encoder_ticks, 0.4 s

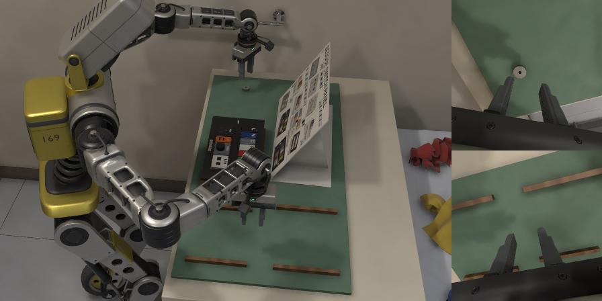R joints 91 71 -91 103 90 -90 -38, 420 -360 131, 0 0 -100, -94 34 0, 34. L joints 92 34 -104 44 -79 83 -42, 592 346 103, -1 -1 -100, -77 -63 1, 40. Torso joints 403. Base. Camera 99 -1337 1311, 18 72 -67, 97 -24 1
3087,2855,1012,3225,3076,1022,1620,34,3100,2435,868,2548,1147,2994,1574,40,403,0,0,2048

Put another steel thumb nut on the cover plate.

3087,2855,1012,3225,3076,1022,1619,34,3072,2415,870,2485,1145,2975,1538,40,403,0,0,2048
